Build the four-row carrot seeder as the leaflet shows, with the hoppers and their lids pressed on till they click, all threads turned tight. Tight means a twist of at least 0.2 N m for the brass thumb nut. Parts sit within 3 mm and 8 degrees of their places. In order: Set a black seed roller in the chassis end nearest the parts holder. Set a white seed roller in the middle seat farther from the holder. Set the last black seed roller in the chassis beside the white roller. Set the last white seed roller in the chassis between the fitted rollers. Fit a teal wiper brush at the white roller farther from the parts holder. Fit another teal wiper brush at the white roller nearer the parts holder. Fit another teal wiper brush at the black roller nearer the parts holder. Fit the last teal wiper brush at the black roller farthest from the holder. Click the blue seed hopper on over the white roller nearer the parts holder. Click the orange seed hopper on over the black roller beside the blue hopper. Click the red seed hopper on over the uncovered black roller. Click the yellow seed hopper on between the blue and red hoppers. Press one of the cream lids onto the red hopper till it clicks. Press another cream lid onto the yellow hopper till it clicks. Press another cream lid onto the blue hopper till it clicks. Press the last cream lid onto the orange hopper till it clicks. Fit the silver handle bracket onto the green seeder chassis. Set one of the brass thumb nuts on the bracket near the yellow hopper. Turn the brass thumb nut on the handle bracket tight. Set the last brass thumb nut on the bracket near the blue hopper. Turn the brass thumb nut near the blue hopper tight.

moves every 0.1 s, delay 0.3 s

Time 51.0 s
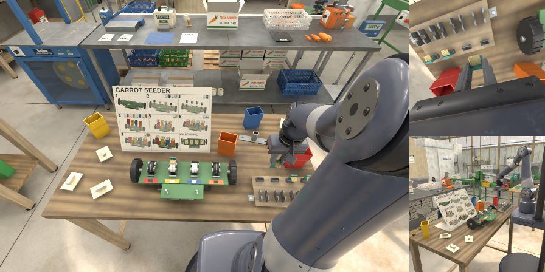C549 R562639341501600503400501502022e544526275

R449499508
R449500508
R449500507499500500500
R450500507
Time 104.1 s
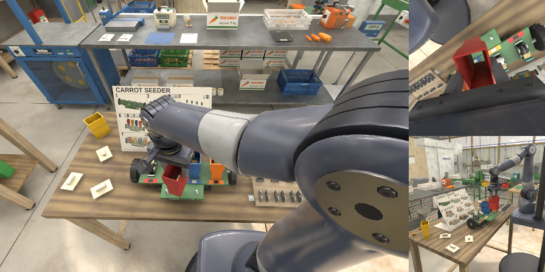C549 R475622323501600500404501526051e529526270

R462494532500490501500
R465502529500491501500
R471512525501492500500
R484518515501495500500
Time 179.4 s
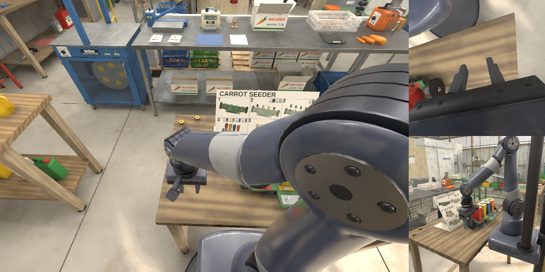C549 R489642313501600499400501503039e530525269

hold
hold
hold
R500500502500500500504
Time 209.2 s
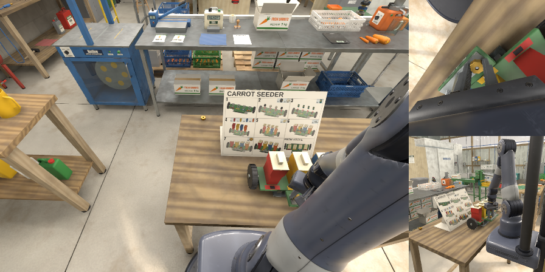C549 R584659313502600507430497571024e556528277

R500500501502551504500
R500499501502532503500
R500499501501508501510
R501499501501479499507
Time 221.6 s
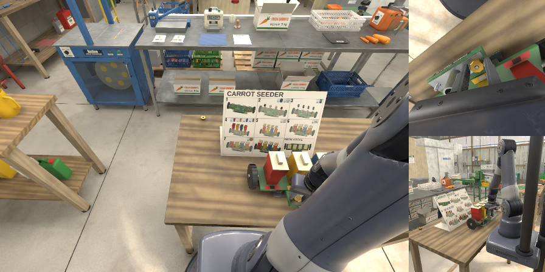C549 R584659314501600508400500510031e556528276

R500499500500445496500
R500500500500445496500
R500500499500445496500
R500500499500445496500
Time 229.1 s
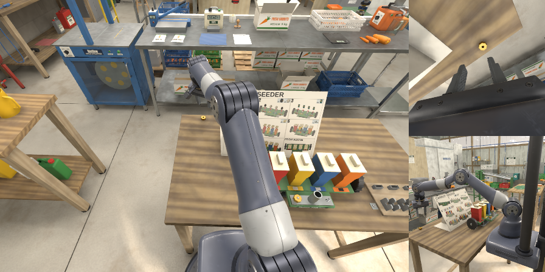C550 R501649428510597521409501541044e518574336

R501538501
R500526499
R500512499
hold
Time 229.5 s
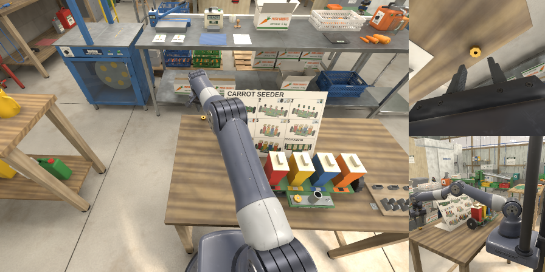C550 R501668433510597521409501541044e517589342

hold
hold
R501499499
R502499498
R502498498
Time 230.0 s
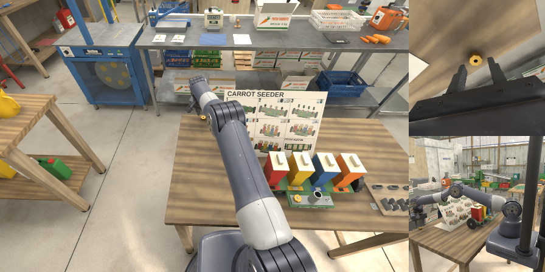C550 R501672433510597522409500540044e517590342

hold
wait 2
R500503498501502500500
R499507498501504500500
R499511498500503500500
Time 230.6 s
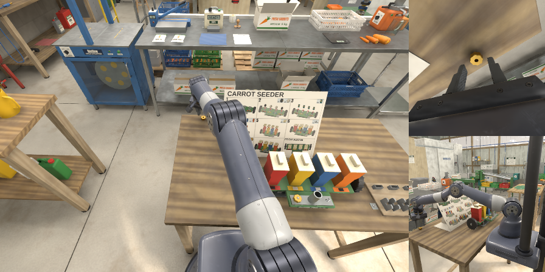C550 R501671433510597522409500540044e517590342

R500512499500502500500
R501507499
hold
hold
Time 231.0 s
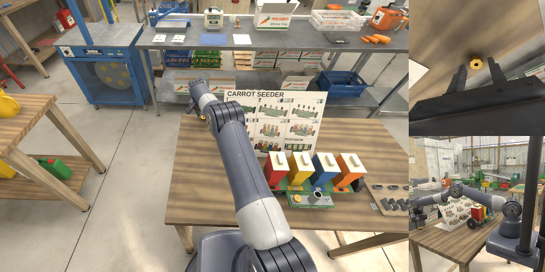C550 R500676433511597522410500544044e516592343

R501499499500500500460
R501499499500500500460
R501499499500500500460
hold
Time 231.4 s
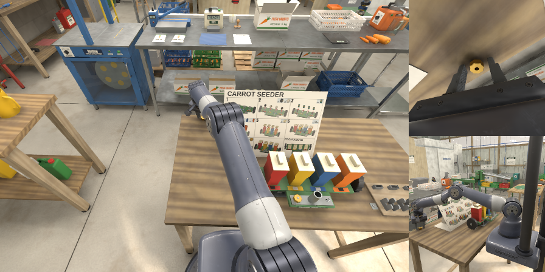C550 R500677433511597522411500545040e516592343

hold
hold
hold
hold
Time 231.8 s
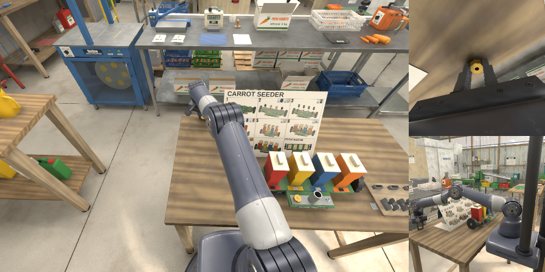C550 R501677433511597522411501545024e516593343

R501489499
R501477499
R501462499
R501452498
R500447499
R501447498
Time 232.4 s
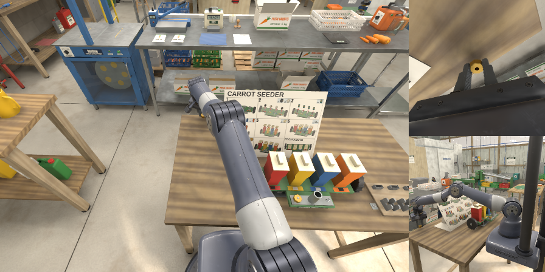C550 R501668433511597522411500545024e516588341

R502447495500499500500
R504447490500498500500
R507453481500497500500
R510458471500495501500
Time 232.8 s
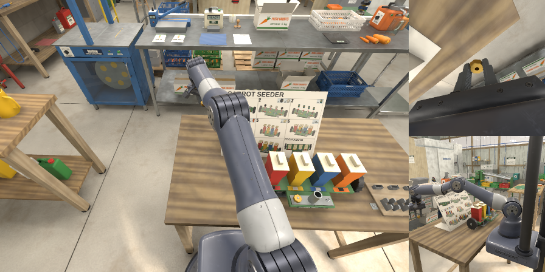C550 R501644432511597522410500544024e517578338

R513468461500493501500
R515479454499492500500
R516489450499491500500
R517495448499490500500
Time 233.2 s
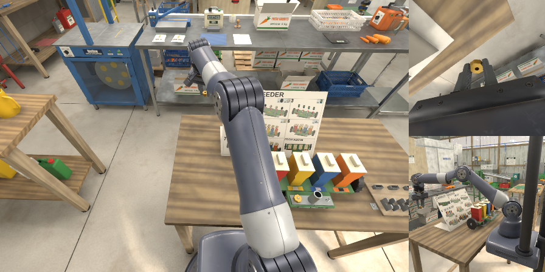C550 R504627421509597523407500537024e522558326

R517498448500490500500
R517499449500491500500
R519498450499491500500
R522498452499490500500
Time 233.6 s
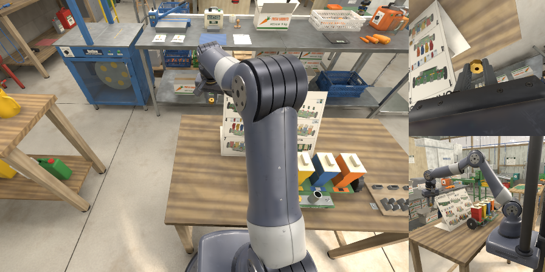C549 R511624399505597524403500523024e528539306

R526499454499490500500
R530499455499490500500
R534498459499490500500
R537498463500490500500
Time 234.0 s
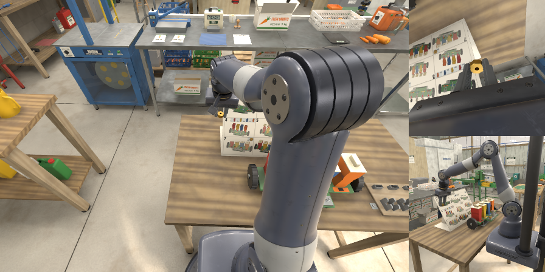C549 R520623378502597525400500508024e534530288

R541498467500490500500
R542498470499490499500
R543498471499490499500
R543498472500490500500
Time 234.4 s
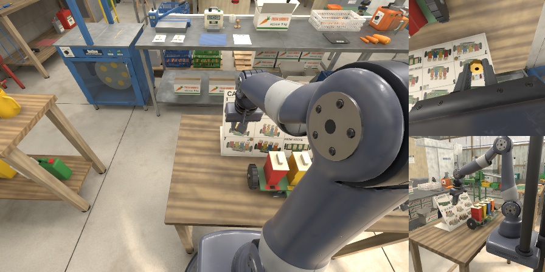C549 R536623361498597525400499493024e540525272

R545498472500490500500
R545499472499489500500
R543499472499489500500
R543498472500490499500
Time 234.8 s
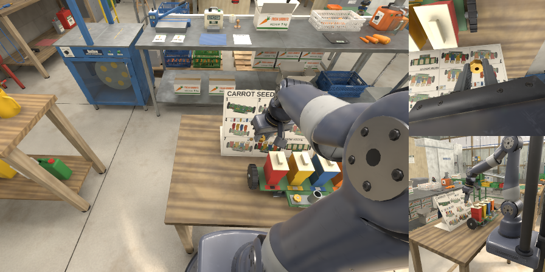C549 R556622349494597524403500477024e541524262

R544498472500490499500
R545498472499490500500
R545498473499490500500
R545498473500490499500
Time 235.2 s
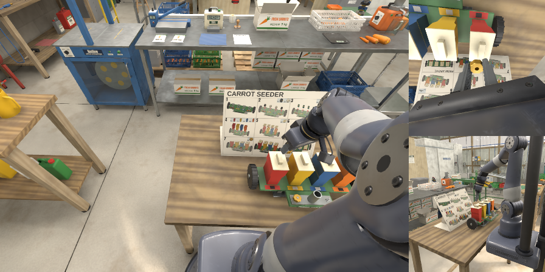C549 R575621336491597523408500462024e541524259

R545499473500490499500
R544501473499490500500
R542510474499490500500
R538521477500491499500
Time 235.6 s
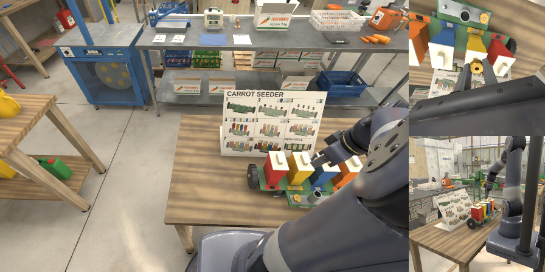C549 R594621324488597522414500448024e545525262

R528534484500494499500
R517545491499496500500
R507550496
R502550499
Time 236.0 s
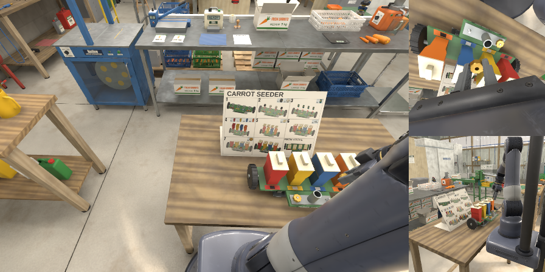C549 R610630314485597520422500438024e557526268

R500539500
R499527500
R500512500
hold
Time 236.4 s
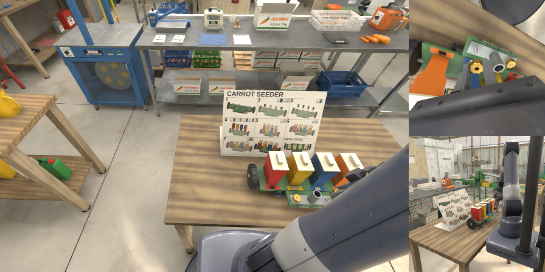C549 R612651312484597518423499436024e570531274

hold
R499499500
hold
R499500500
R498500501
hold
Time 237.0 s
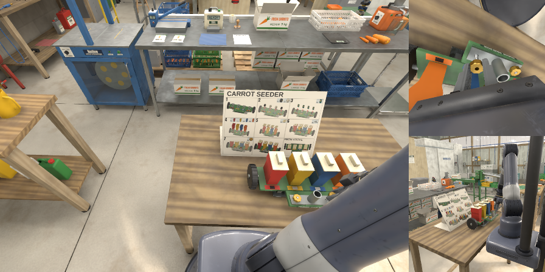C549 R612654312485597518423500437024e572532276

hold
hold
R500501499
R500504498
R500506499
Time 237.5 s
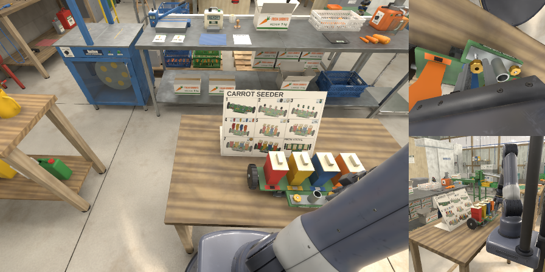C549 R611654313485597518423500437024e572532276

R500506500
R500504500
hold
hold
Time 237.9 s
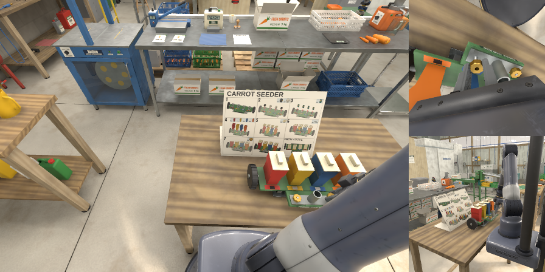C549 R611656312485597519423500437024e574533277

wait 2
R500504500
R500507500
R500506500
R500503500500502499500
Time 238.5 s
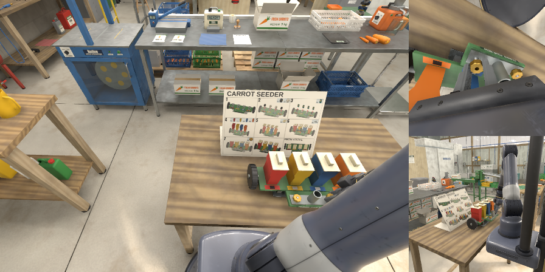C549 R612657312485597518423500437024e575533277

R500502500501508499500
R500501500500515500500
R500501500500518500500
R500501500500519500500
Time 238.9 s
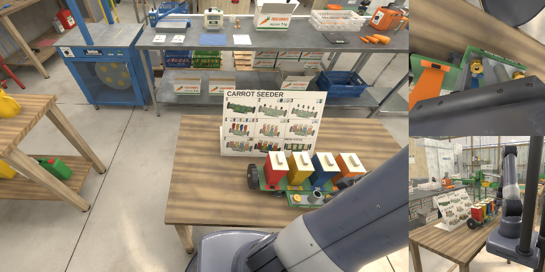C549 R611659312486597520419500441024e576534277

R500501500500519500500
R500501500500519500500
R500501500500519500500
R500501500500519500500
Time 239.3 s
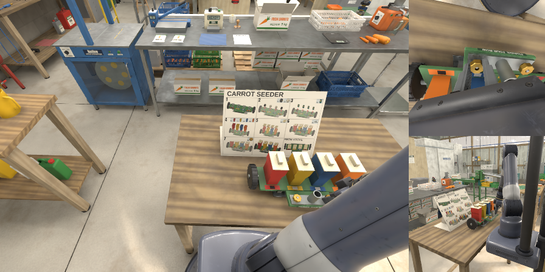C549 R612659312492597523406500465024e574533276

R500501500500519500500
R500501500500520500500
R500501500500520500500
R499501500499519500500
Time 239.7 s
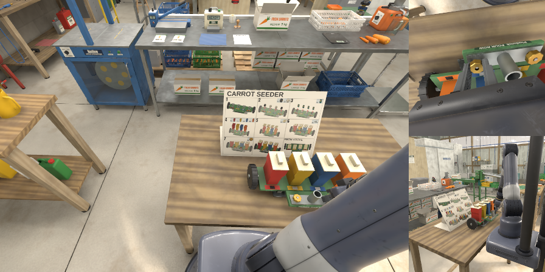C549 R612659312498597525400500493024e571532276

R499501500499519500500
R499501500500519500500
R499501500500518500500
R499501500499519500500
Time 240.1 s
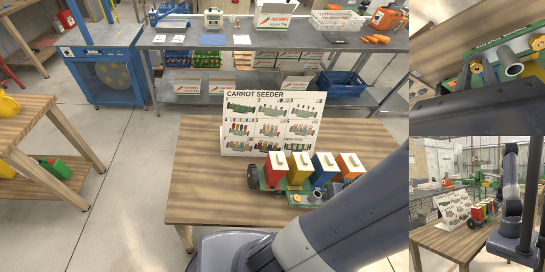C549 R612659313505597524402500522024e569531275

R499501500499519500500
R499501500500519500500
R499501500500519500500
R499501500500518500500
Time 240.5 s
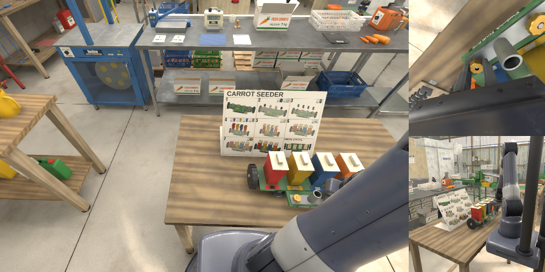C549 R612659313512597521412500548024e567530276

R499501500500511500500
R499501500500503500510
R499501500500501500508
R499501500
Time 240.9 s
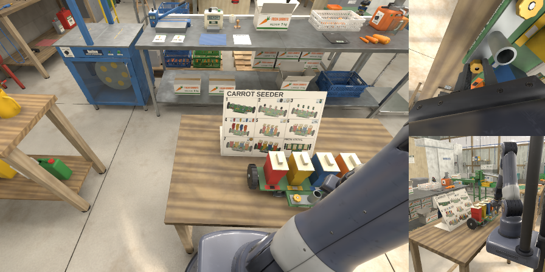C549 R612659312516597518426500567024e566530276

hold
hold
R500500499498500502500
R500500499497500504500
R500500500495499507500
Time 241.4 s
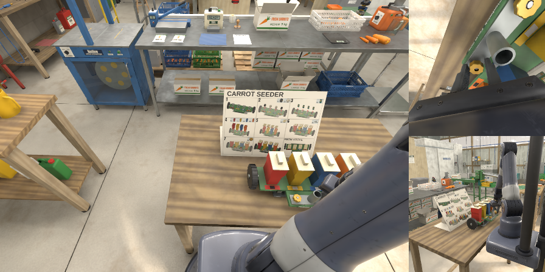C549 R612659312517597518427500568032e566530276

R499499500494499510500
R499499500495500509500
R500500500496497506500
R500500500498478501500
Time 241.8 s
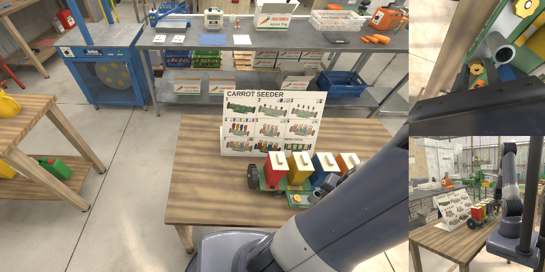C549 R612659312508599513426498568032e569531278

R500500500499458497500
R500500499500450496500
R500500500500448496500
R500500500500448496500
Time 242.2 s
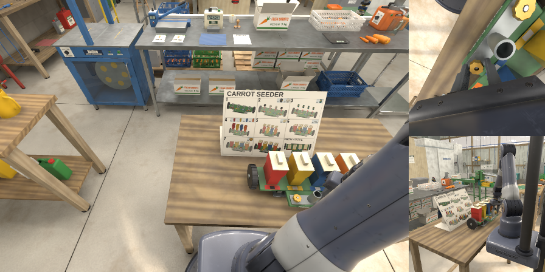C549 R612659312500600508413496549032e570532279

R500499500500449496500
R500499500500448496500
R500500500500449496500
R500500500500447496500
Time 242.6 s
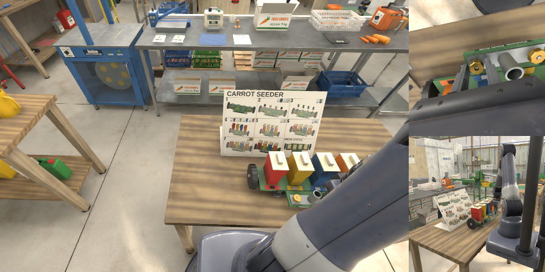C549 R612659312501600508404503473032e570532279

R499500500500447497500
R500500500500449497500
R500500500500452496500
R500500499501470497500
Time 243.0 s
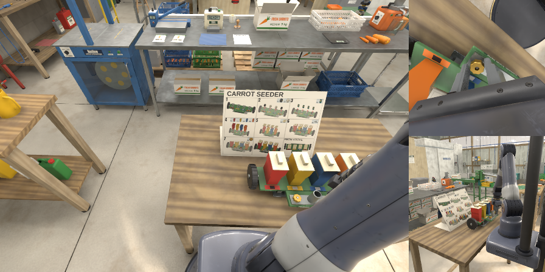C549 R612659312501600508453507412032e570532279

R499499499501493499488
R500499500500522502500
R500500500499544504500
R500500500500553504500
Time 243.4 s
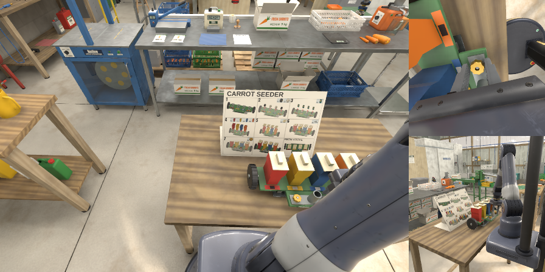C549 R612660312501600508506508400032e570532279

R500500500500554504500
R500500500500555504500
R500500500500555504500
R500500500501556504500
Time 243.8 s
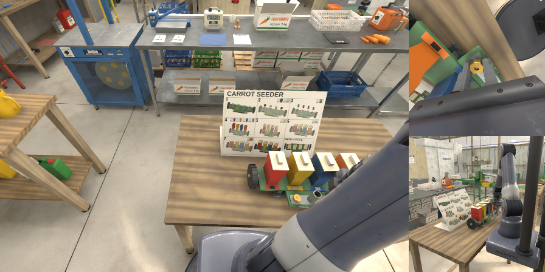C549 R612659312501600508445507417024e570532279

R500500500500554504500
R500500500500554504500
R499500500500554505500
R499499500500555505500
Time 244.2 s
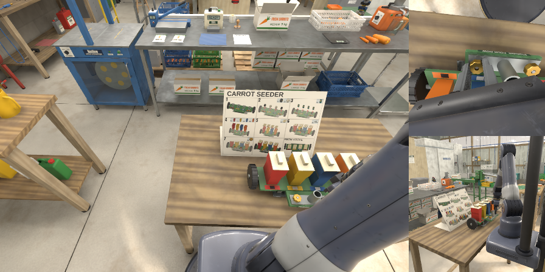C549 R612659312501600508401502486024e570532279

R499500500500555506500
R499500500501555506500
R499500500501554505500
R499499500501555505500
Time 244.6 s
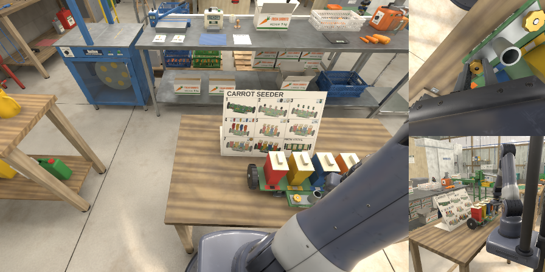C549 R612659312502600507423497564024e570532280

R499499500502550504500
R499499501502531503500
R499499501501511501500
hold
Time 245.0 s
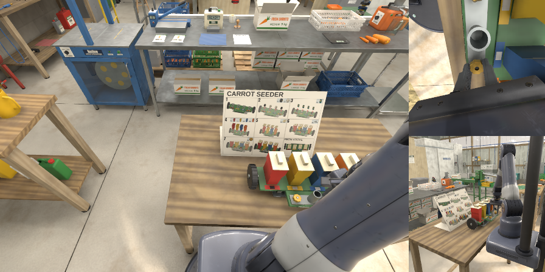C549 R612660312501600507494493600024e570532280

hold
hold
R499499501501496500510
R499499501501477499507
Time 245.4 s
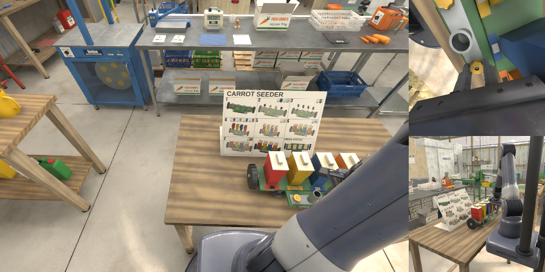C549 R612660312501600507513493599024e570532280

R499500500501456497500
R500500500501447496500
R500499500501445496500
R500499500500445496500
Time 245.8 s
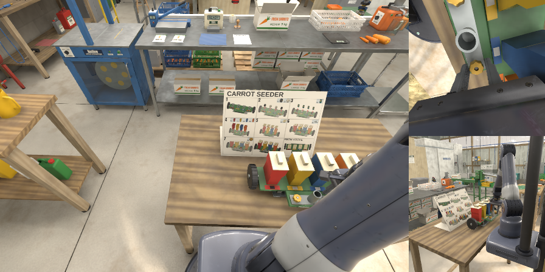C549 R612659312501600507479493597031e570532279

R500500499500445496500
R500500500500445496500
R500500500500445496500
R500500500500445496500
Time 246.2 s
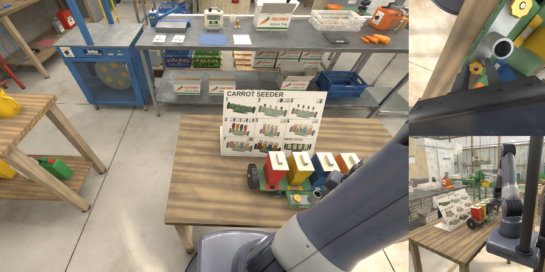C549 R612659312500600508414496550031e570532279

R500500500500446496500
R500500500500445496500
R500499500500445496500
R500499499501446496500
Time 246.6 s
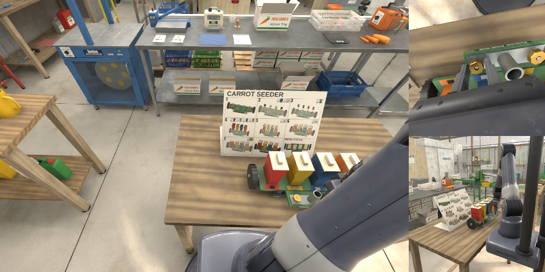C549 R612659312500600508405503470031e570532279

R500500499501445496500
R500500500500445496500
R500500500500449496500
R499500500500468497500
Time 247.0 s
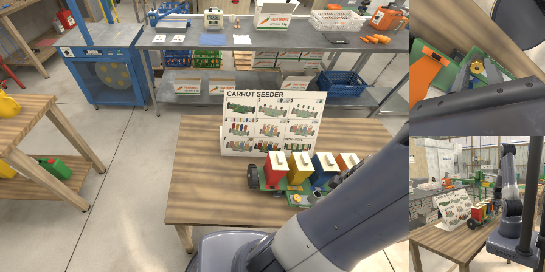C549 R612659312500600508459508409031e571532279

R499500500500490499500
R500499500
hold
hold
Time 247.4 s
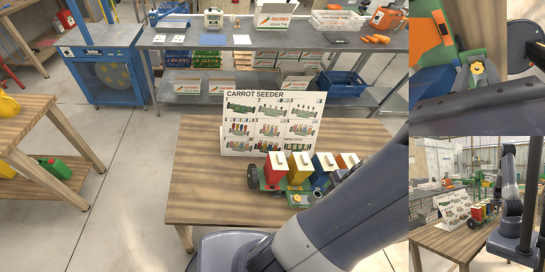C549 R612660312500600508507508401031e570532279

hold
hold
R500500499
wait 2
R500500500
hold
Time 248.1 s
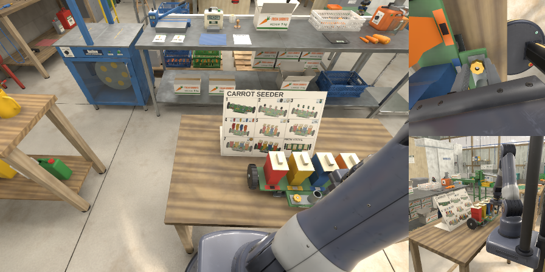C549 R612659312500600508507508401031e570532279

R500500500500512501488
R500500500500534502500
R500500500500550503500
R500499500500553504500
R500499500500554504500
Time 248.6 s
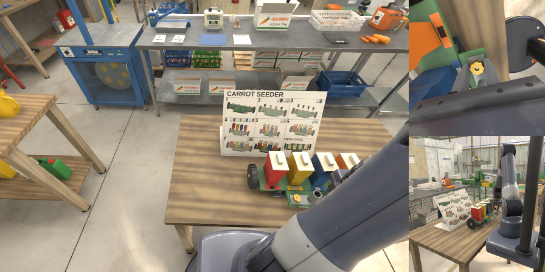C549 R612660312501600508482508402025e571532279

R500499501501555504500
R500499501501555504500
R500499501500555504500
R500499501500554504500
